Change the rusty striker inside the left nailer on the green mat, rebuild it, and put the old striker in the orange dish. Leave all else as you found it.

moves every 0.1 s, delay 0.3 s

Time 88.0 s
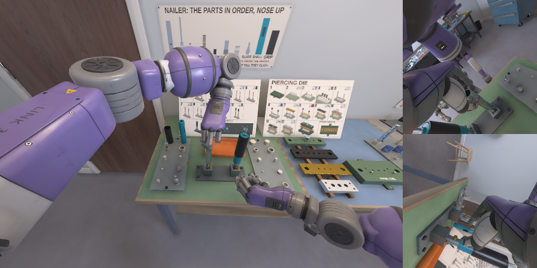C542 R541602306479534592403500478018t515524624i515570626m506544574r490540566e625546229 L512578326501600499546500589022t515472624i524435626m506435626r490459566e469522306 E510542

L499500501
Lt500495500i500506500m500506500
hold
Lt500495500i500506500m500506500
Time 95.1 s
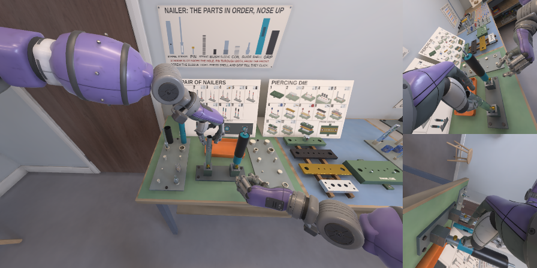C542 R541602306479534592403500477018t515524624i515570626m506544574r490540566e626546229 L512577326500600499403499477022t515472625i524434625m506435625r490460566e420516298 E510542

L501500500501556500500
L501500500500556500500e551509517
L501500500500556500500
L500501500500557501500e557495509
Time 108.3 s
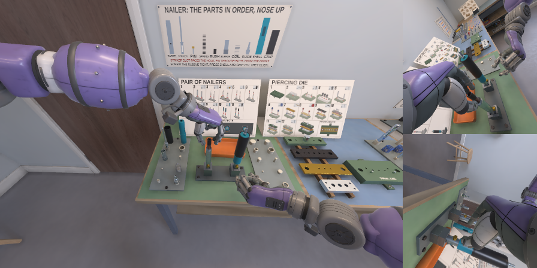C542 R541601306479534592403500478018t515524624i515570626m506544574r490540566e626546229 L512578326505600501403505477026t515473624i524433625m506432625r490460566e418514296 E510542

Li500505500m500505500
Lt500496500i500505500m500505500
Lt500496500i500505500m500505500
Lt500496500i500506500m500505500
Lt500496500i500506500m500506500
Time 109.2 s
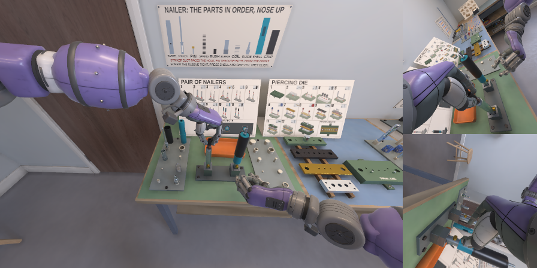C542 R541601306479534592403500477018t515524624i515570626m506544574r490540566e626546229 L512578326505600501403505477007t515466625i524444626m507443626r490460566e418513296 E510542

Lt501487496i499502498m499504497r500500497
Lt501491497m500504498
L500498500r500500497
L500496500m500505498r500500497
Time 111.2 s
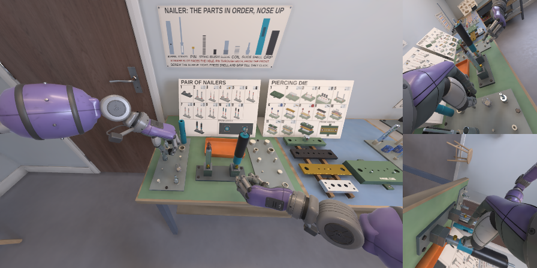C542 R541602306479534592403500477018t515524624i515570626m506544574r490540566e626546229 L471598329505600501403505477005t515464624i524445625m506443626r490456555e394528277 E510542

L494535501
L498522500
L500509500
hold
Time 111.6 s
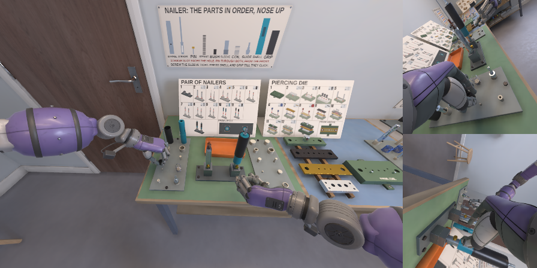C542 R541602306479534592403500477018t515524624i515570626m506544574r490540566e626546229 L463614330505600500403505477005t515464624i524445625m506444625r490456555e394535277 E510542

hold
hold
L499502500
L499504500
L499507500
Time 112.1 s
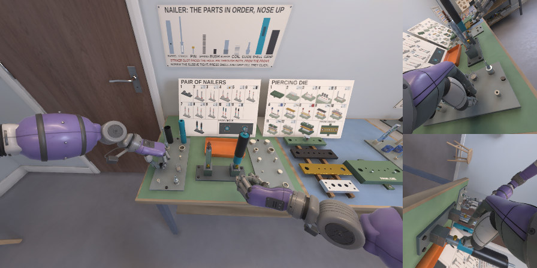C542 R541601306479534592403500478018t515524624i515570626m506544574r490540566e626546229 L463617330505600501403505477005t515464624i524445625m506444625r490456555e394536277 E510542

L499509500
L500510500
L500509500
L500506500
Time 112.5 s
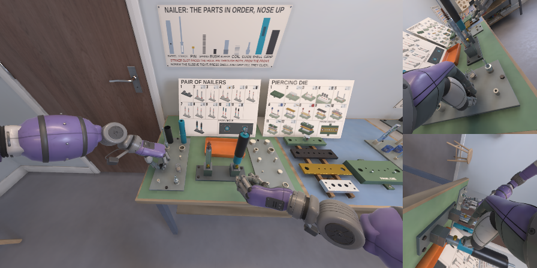C542 R541601306479534592403500478018t515524624i515570626m506544574r490540566e626546229 L462619330505600501403505477005t515464624i524445625m506444625r490456555e395537277 E510542

hold
hold
L500500499t499492498i499503499m500504498
L500499499t500497499i500501499m500501499
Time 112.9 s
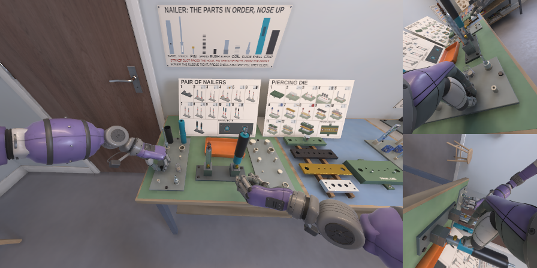C542 R541601306479534592403500477018t515524624i515570626m506544574r490540566e626546229 L462622330505600501403505477005t515464624i524445625m506444625r490456555e395538278 E510542

L500498500t500501500i500499500m500499500
L500497500i500499500m500499500
L500493500t500502500i500498500m500498500
L499486500t500502500i500497500m500498500
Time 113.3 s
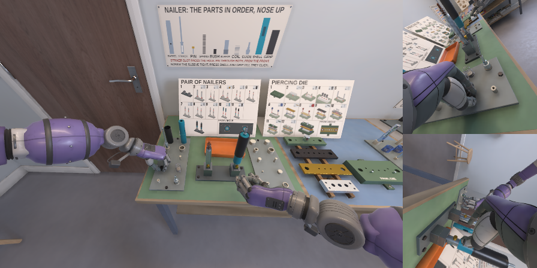C542 R541601306479534592403500477018t515524624i515570626m506544574r490540566e626546229 L462622330505600501403505477007t515465624i524445625m506443625r490456555e395538278 E510542

L500474501t500506500i500492500m500493500r500501502
L501463500t500508500i500490500m500491500r500501505e493485492
L503454500t500506500r500501505e494482493
L508450499i500495500r500501505e496481495
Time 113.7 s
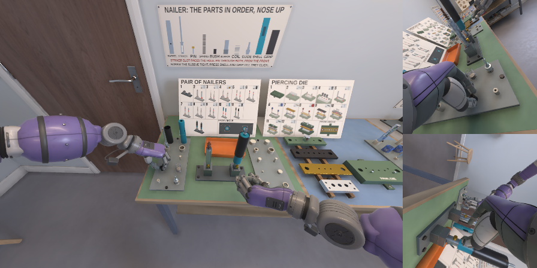C542 R541601306479534592403500477018t515524624i515570626m506544574r490540566e626546229 L462616330505600501403505477013t515468624i524441625m506440626r490457556e394536276 E510542

L519454499r500501505
L532459499m501500500r500501504
L540467498r500501504
L544470497r500501502
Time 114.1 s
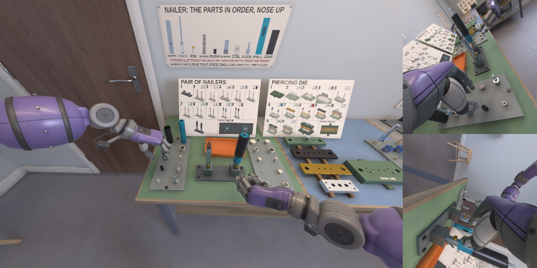C542 R541601306479534592403500477018t515524624i515570626m506544574r490540566e626546229 L466596330505600501403505477027t515474624i524432625m506432626r490458562e392528274 E510542

L545471497500500499500e521484523
L546472497e523479521
L546472497
L544474497
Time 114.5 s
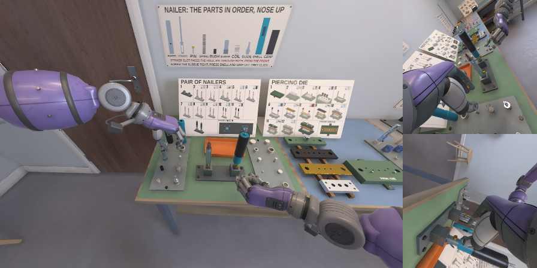C542 R541601306479534592403500478018t515524624i515570626m506544574r490540566e626546229 L483583328505600501403505477027t515474624i524432625m507432626r490460566e399522282 E510542

L543475497
L538481498
L531495498e522491513
L521511499e516498510
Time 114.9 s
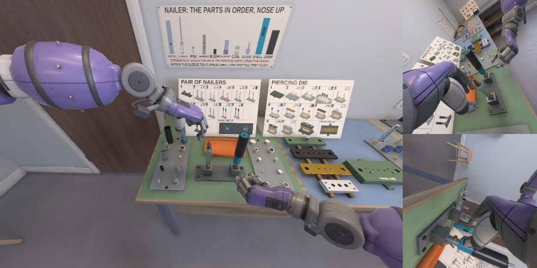C542 R541602306479534592403500478018t515524624i515570626m506544574r490540566e626546229 L500573327505600501403505477027t515474624i524432625m507432626r490460566e407516289 E510542

L511525499e511505508
L504531500e506510506
L500527500
L499517500
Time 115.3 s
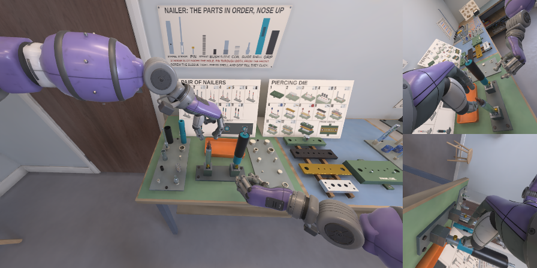C542 R541602306479534592403500478018t515524624i515570626m506544574r490540566e625546229 L512575327505600501403505477027t515474624i524432625m507432626r490460566e418513296 E510542

L499509499
L500504500
hold
hold
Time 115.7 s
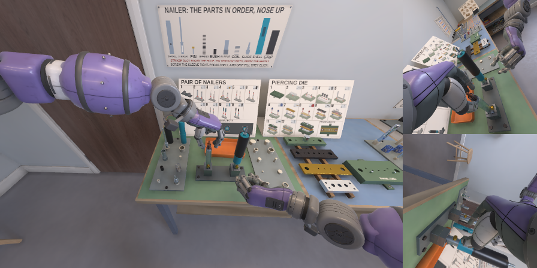C542 R541602306479534592403500477018t515524624i515570626m506544574r490540566e626546229 L512583326505600501403505477027t515474624i524432625m507432626r490460566e419516297 E510542

Rt500502500i500496499 Lt500497500i500502500m500503500
Lt500495500i500504500m500506500
Rt500507499i500492498m500500498r500500498 Li500504500
Rt500499500i500501500m500500501r500500501 Lt500496500i500504500m500506500
Rt500503500i500498500m500499500r500500499 Lt500496500i500504500m500506500
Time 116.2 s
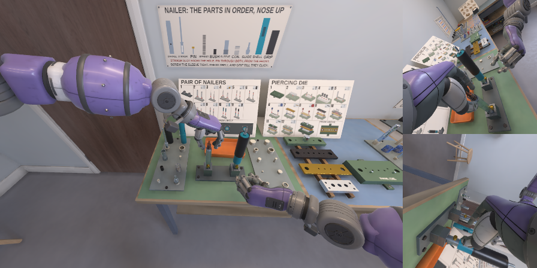C542 R541602306479534592403500478015t515525624i516567625m506544574r490540566e626546229 L512583327505600501403505477023t515472624i524434625m507435626r490460566e419517297 E510542

Rt500499501i500502501m500500501r500500501 Lt500496500i500504500m500506500
Rt500502500i500498500 Lt500496500i500505500m500506499
Rt500499500i500501500 Lt500498500i500505500
Ri499501500 Lt500501500i500505500m500501499
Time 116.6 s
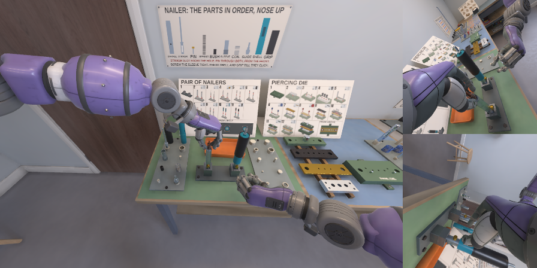C542 R541602306479534592403500478011t515528624i516565625m506543574r490540565e626546229 L512583327505600501403505477012t515467624i524439625m507442626r490460566e419516297 E510542

Rt500499500 Li500505500
Li499505500
hold
Lt501493498i499501499m499502499
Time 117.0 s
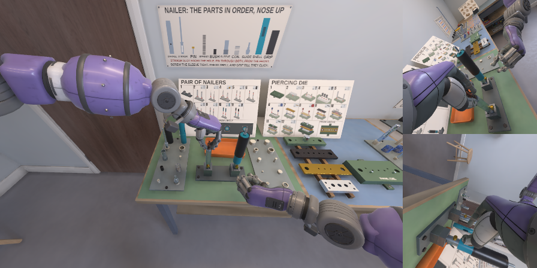C542 R541602306479534592403500478013t515527624i515566625m506544574r490540566e626546229 L512583327505600501403505477009t515468625i524444626m507443625r490460566e419516297 E510542

Lt501488497i499502498m499504498r500500497
R499500500 L500499500
R494500501500501500500 L500494500t500492498i499503499r500500497
R488501502500502500500 L500487500i499504499r500500497
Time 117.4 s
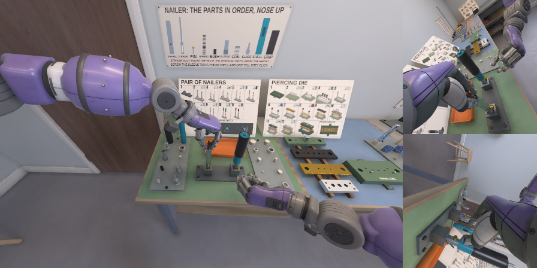C542 R541602306479534592403500477013t515527624i515567625m506544574r490540566e626546229 L512583327505600501403505477007t515467624i524445625m506444625r490460565e419516297 E510542

R481502502500503501500 L500480500
R475503503500505501500 L500475500r500500497
R471503505500506500500 L500470500e500486496
R464505506500508499500 L499462500r500499497e498483494
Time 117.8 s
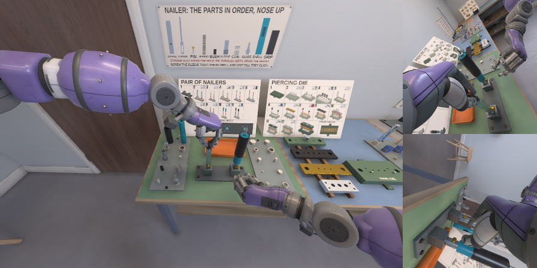C542 R538602307481534592402500479013t515527624i515567625m506544574r490540566e625548230 L512580326505600501403505477006t515466624i524445625m506444625r490460562e418516296 E510542

R456507507499510499500 L500454501e500481494
R457509510499510499500 L499456501
R463509514500510500500 L496464502r500499498
R475507514500508500500 L491481505
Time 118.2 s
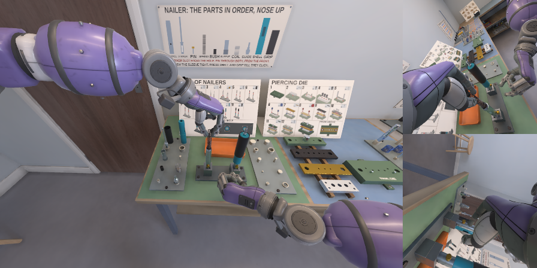C542 R522604310491534594400500491013t515527624i515567625m506544574r490540566e615553250 L512563327505600501403505477006t515466624i523445625m506444625r490459558e417508294 E510542

R485505510500505500500 L486498508
R494503505500503500500 L481517511
R498501502 L477530513
L474538515e486519496
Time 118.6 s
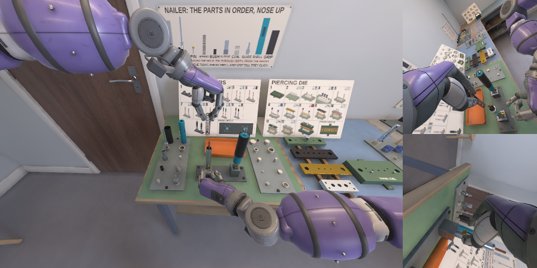C542 R511607315502534594400500502013t515527624i515567625m506544574r490540566e603560262 L508554328505600501403505477006t515466624i523445625m506444625r490458556e415507292 E510542

L472540516
L471542516
L471543516t499493498r500499500
L471541515
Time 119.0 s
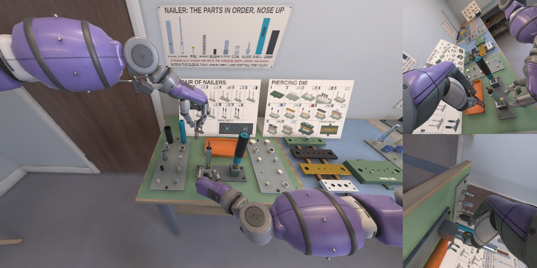C542 R511607315503534594400500503013t515527624i515567625m506544574r490540566e602560263 L498568335506600501403506477006t515466624i523445625m506444625r490458556e410515291 E510542

L472541515e493521497
Re500498502 L477539513m500505498e497517499
L483537510e500517501
L490528505e501511501
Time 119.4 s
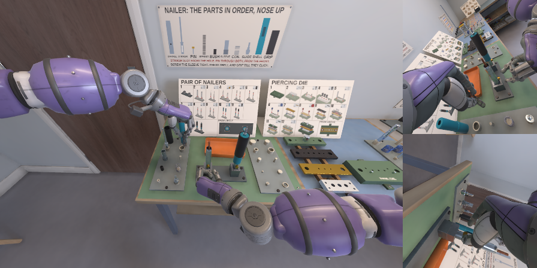C542 R511607315503534594400500503013t515527624i515567625m506544574r490540566e603560263 L486585341506600501403506477006t514466624i523445625m506444625r490457556e406525289 E510542

L497519501
L500508500
L500503500
hold
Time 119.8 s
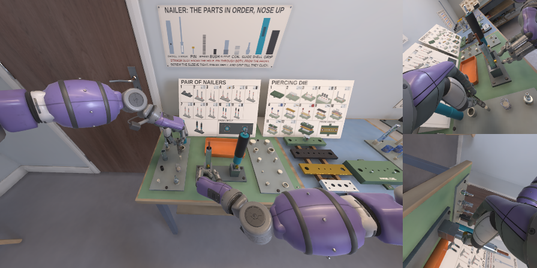C542 R511607315503534594400500503013t515527624i515567625m506544574r490540566e602560263 L481598344505600501403506477006t514466624i523446625m506444625r490457556e406530289 E510542

L500500500
hold
L500501500501500500500
L500502500
L500505500501501500500
L500508500501501500500
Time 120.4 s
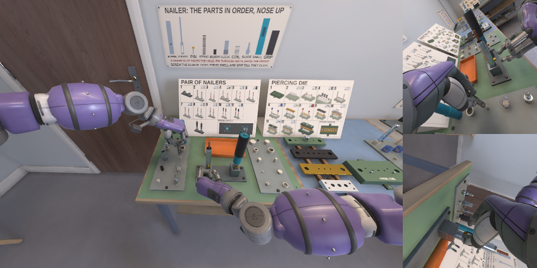C542 R511608315503534594400500503013t515527624i515567625m506544574r490540566e602560263 L481599344505600501403505477006t514466624i523446625m506444625r490457556e406531289 E510542

L500510500501500500500
L500512499
L500512500
L500511500
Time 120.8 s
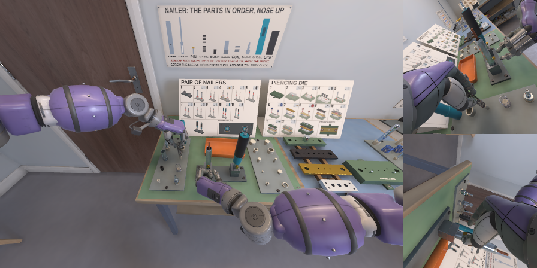C542 R511608315503534594400500503013t515527624i515567625m506544574r490540566e602560263 L481601344505600502403506478006t514466624i523446625m506444625r490457556e406532289 E510542

L500510500
L500509500
L500505500
hold
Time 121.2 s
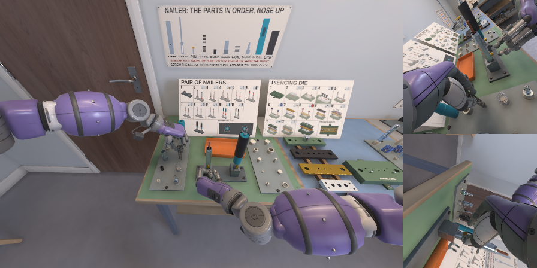C542 R511608315503534594400500503013t515527624i515567625m506544574r490540566e602560263 L481606344505600503403506478006t514466624i523446625m506444625r490457556e406535290 E510542

L500500500
hold
Lt499495499i500503499m500503499
R501501503 L500499500t500498500i500501500m500501500
R501501507 L500498500t500501500i500499500m500499500
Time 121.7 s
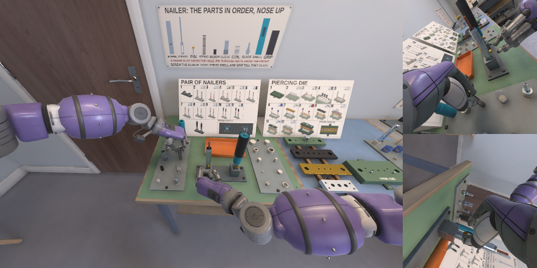C542 R511608315503534594400500503013t515527624i515567625m506544574r490540566e602560263 L481608344505600503403506478006t514466624i523446625m506444625r490457556e407535290 E510542

R501501510 L500498500i500498500m500499500
R500501511 L500497500t500502500i500497500m500498500
R500502510 L500494500t500502500i500497500m500497500
R500502508 L500489500t500505500i500493500m500493500r500501501
